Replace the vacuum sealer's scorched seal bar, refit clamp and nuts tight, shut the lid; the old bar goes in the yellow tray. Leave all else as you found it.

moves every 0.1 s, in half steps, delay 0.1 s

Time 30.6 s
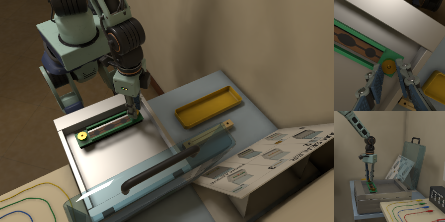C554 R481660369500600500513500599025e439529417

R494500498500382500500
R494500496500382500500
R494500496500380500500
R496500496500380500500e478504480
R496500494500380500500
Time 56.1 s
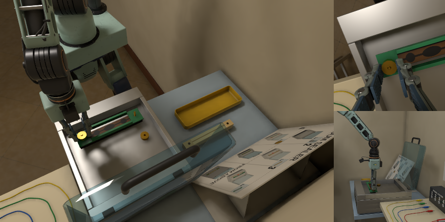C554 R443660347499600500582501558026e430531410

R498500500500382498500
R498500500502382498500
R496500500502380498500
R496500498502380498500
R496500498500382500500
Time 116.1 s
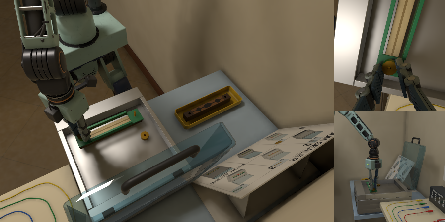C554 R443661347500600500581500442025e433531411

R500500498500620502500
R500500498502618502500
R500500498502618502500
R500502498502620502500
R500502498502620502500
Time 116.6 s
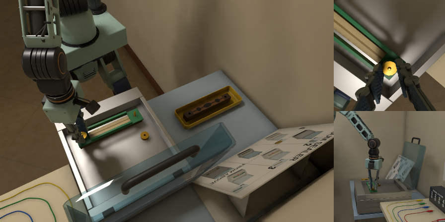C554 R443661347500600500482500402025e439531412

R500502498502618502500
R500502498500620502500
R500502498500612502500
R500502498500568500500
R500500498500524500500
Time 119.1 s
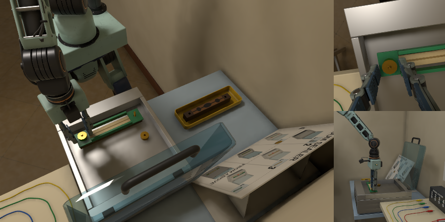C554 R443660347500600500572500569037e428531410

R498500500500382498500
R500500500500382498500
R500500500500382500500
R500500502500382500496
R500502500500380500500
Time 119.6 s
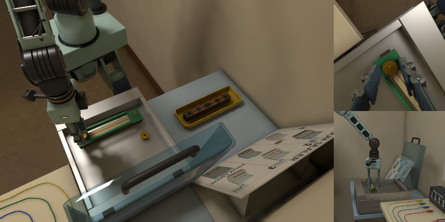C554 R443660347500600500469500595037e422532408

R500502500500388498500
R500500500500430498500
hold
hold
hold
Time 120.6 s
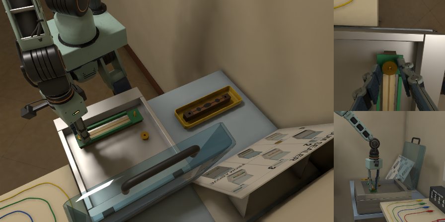C554 R443661347500600500433500574029e418532408

R502500500500608500500
R502500500500608500500
R502500498500608500500
R502500498500608500500
R502500498502608500500
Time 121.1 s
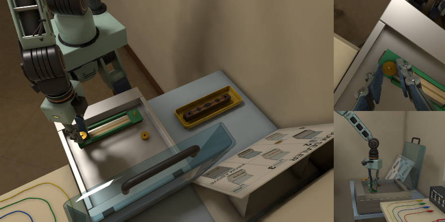C554 R443661347500600500527500596026e424531409

R502500496502608500500
R502500496502608500500
R502500496500608500500
R502500496500608500500
R500502496500608502500
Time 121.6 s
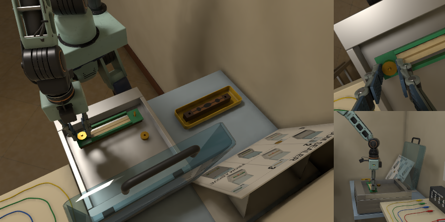C554 R443661347500600500596500528026e430531410

R500502496500610502500e512500501
R500502496500608502500
R500502496500604502500
R500502496500588502500
R498500496500574502500
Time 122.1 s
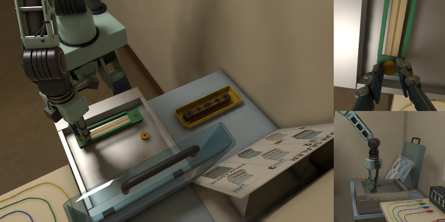C554 R443661347500600501576500435026e434531411

R498500496500566502500
R498500496500564502500
R498500498500562502500
R498500498500564502500
R498500498500564502500
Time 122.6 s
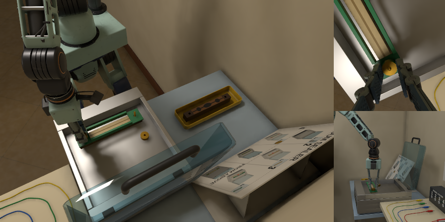C554 R443661347501600500524500403026e437531411

R498500498500564502500
R498500498500564502500
R498500498500560500500
R500500498500546500500
R500500498500530500500
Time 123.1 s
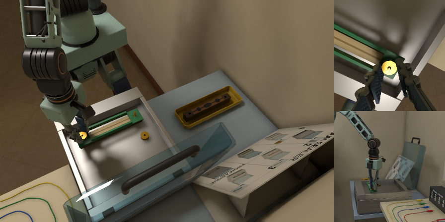C554 R443661347500600500467500405025e440532412

R500500498500522500500
R500500498500522500500
R500500498500522500500
R500500498500522500500
R500500500500498500500
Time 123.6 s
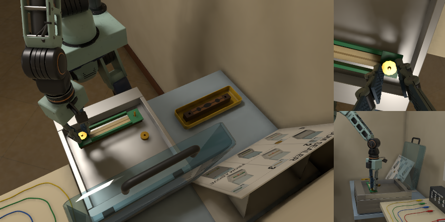C554 R443661347500600500448500415025e442532412

hold
hold
hold
hold
R500500500500514500500
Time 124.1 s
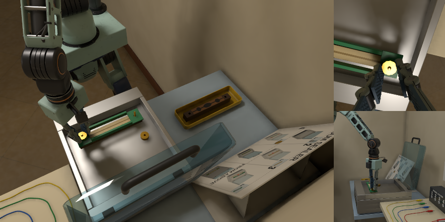C554 R443661347500600500450500413025e442532412

R500500500500528500500
R500500500500522500500
hold
hold
R500500500500502500513
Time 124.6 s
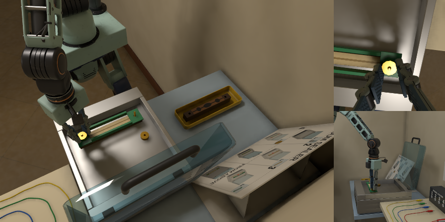C554 R443661347500600500440500420025e442532412

hold
hold
hold
hold
hold
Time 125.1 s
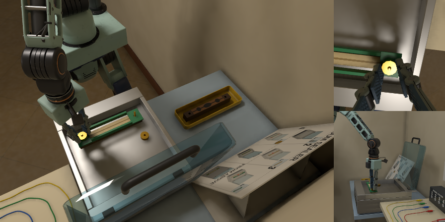C554 R443661347500600500439500420030e442532412

hold
hold
R500496500500500500504
R502482500500496500500
R504470500500488500500
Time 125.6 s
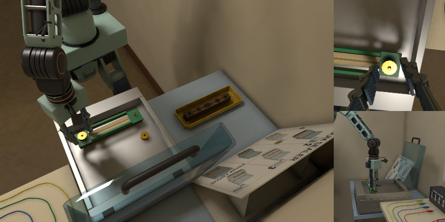C554 R443660347500600500439500421042e442532413

R508474503500466500500
R516490503500444500500
R522498504500422500500
R528500504500404500500
R528500504500396500500
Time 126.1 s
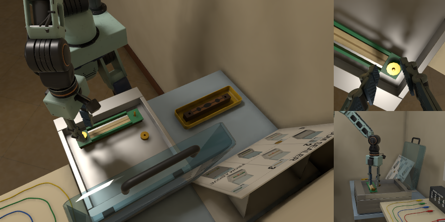C554 R447656348500600500484500401042e440530415

R528500504500394498500
R528500504500396498500
R530498504498394498500
R530500504498394500500
R530500504500394500500
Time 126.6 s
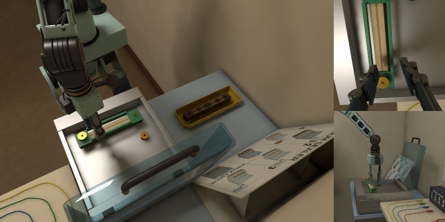C554 R455656349500600500574499433042e438530415

R528500504500394500500
R530500504500394498500
R530500506500396498500
R528500506500396500500
R528500504500394500500
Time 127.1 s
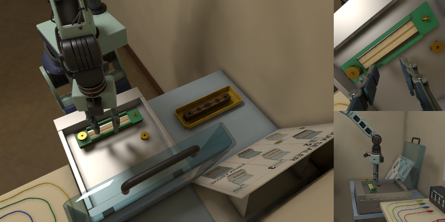C554 R463656350500600500597500526042e437530414

R528500504500394498500
R530500504500396498500
R528500504500396498500
R530500504500394500500
R528500504500394500500
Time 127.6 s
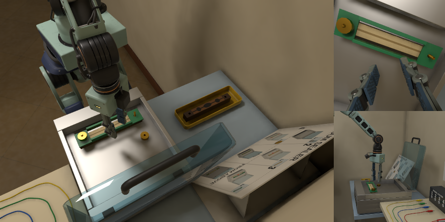C554 R470656351500600500531500595042e436531411

R528498504500396498500
R530500506500396498500e487506483
R530500506500394498500
R530500504500394498500
R528500504498394498500
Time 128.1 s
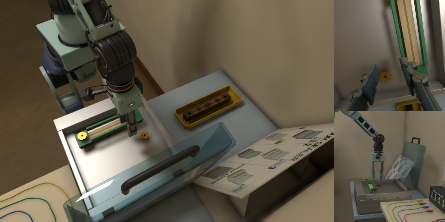C554 R478656352500600500438500578042e434533407

R528500504498394498500
R528500504500394500500
R528500504500396500500
R528500504500400498500
R526500506500408498500
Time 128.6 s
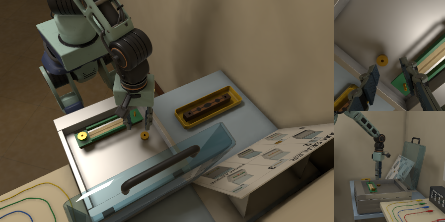C554 R486656353500600500400500491042e432536402

R520500502500430500500
R512500501500454500500
R506500500500478498500
hold
R500500500500500500500
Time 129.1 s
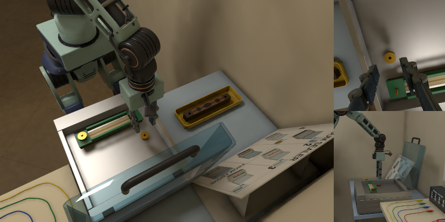C554 R490656354500600500416500446042e430538397

hold
R500502500
R498520500
R498538498
R498548496
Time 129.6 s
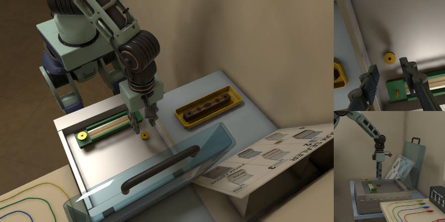C554 R490659354500600500416500446042e431539397

R500548498
R500540500
R500530500500500500493
R498518500
R500510500500500500460
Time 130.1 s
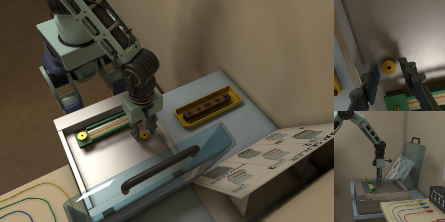C554 R490669353500600500416500446035e433543391

hold
hold
hold
R500474500
R500450500
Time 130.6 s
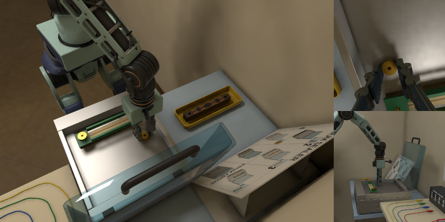C554 R490670354500600500416500446026e433544390

R500438502
R498440504
R491452513
R484466527
R476482542
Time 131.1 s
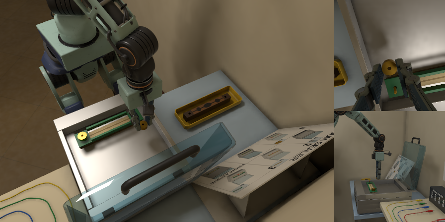C554 R488655356500600500416500446026e430537398

R470494552
R470500554
R474502546
R483508531
R491514515
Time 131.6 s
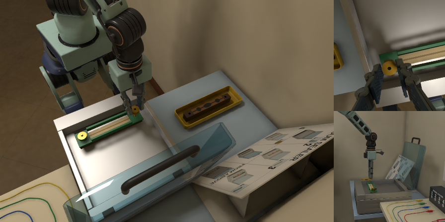C554 R482654368500600500416500446026e427531411

R496512506
hold
hold
hold
R500504500
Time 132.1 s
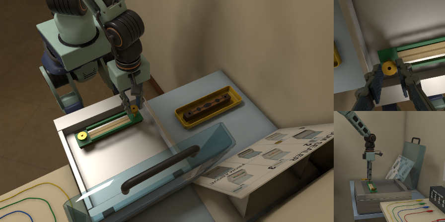C554 R481656370500600500416500446026e427530411

R502510500
R502514500
R500518498
R500526498
R502532498
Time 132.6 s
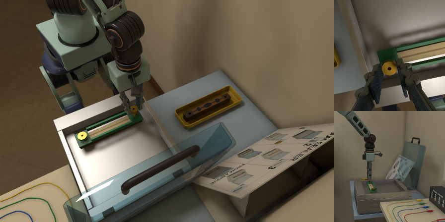C554 R481658370500600500415500447026e427531410

hold
hold
R498502500500548500500
R498502500500596502500
R498502500500612502500
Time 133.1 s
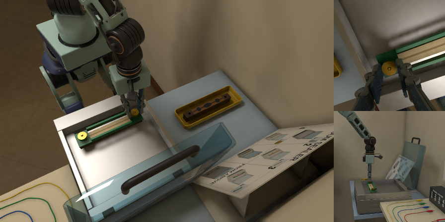C554 R481661370500600500405500468026e428532408

R498502500500614502500
R500502502500616502500
R500502500500616502500
R500502500500616502500
R500502500500616502500
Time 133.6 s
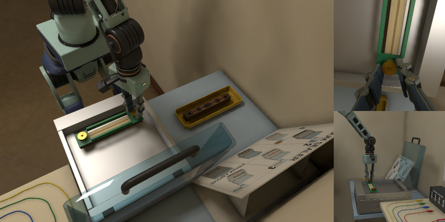C554 R481661370501600500426501567026e434530413

R500502500502616502500
R500502500502616502500
R500502500500616502500
R500502500500616502500
R500502500500616500500
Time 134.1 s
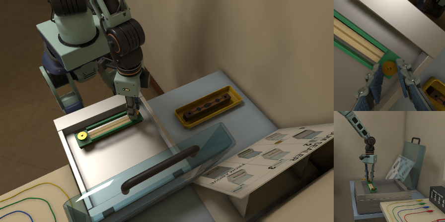C554 R481661370500600500524500597026e439529416

R500502500500614500500
R500502500500614502500
R500502500500614502500
R500502498500616500500
R500502498500616502500
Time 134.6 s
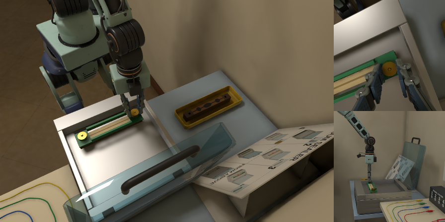C554 R481661370500600500597500526025e442529419

R500502498500614502500
R500502498500616502500
R498502498500614502500
R498502498500616502500
R498502500500616502500
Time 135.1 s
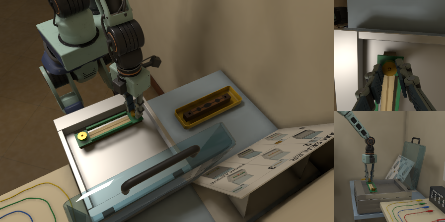C554 R481661370500600500569500428025e446529422

R498502500500614502500
R498502500502616502500e510502503
R498502500502616502500
R498502500502616502500
R498502502502606502500
